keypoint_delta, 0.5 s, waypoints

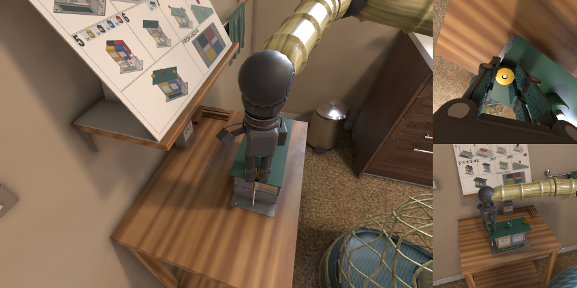R 67 407 311, 0 100 -1, 5 1 100, 27. Camera 581, -5 71 70, 100 7 0

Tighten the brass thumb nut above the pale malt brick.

R501500501468501527532500469
